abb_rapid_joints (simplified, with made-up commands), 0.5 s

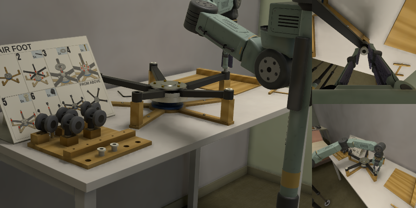R joints 9 106 92 69 74 95 -98, 670 -427 151, -1 1 -100, 34 -94 -1, 21. Torso joints 599. Base. Camera -387 1250 513, 62 -74 -26, -76 -65 3
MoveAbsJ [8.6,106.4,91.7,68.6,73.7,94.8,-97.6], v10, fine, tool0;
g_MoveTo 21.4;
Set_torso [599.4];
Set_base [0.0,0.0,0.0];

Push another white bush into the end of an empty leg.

MoveAbsJ [8.3,104.7,92.9,69.6,74.6,93.2,-97.8], v40, fine, tool0;
g_MoveTo 0.0;
Set_torso [598.5];
Set_base [0.1,-0.1,0.0];
